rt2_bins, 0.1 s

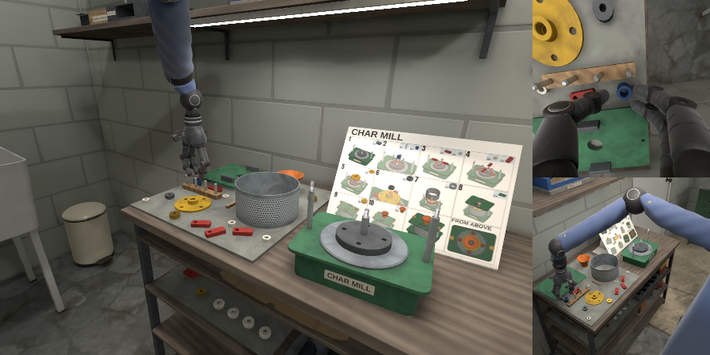R 834 198 65, 1 1 -100, -5 100 1, 38, tips 0 -31 177, 15 29 178, -15 29 178. Base. Camera 351 -758 433, 61 71 -35, 76 -65 1

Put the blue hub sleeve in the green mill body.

0 128 129 124 128 128 128 192 128 128 128 128 128 128 128 128 128 128 128 128
